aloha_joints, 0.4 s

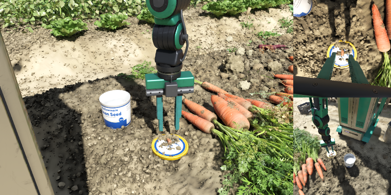R joints -6 99 -6 78 -6 2 -37, 759 -39 175, 0 0 -100, 71 -71 0, 38. Camera 296 -369 585, 65 59 -48, 65 -76 -4
[-0.112, 1.727, -0.102, 1.360, -0.098, 0.040, -0.652, 0.29]

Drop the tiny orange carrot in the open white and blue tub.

[-0.107, 1.792, -0.102, 1.271, -0.096, 0.066, -0.649, 0.25]
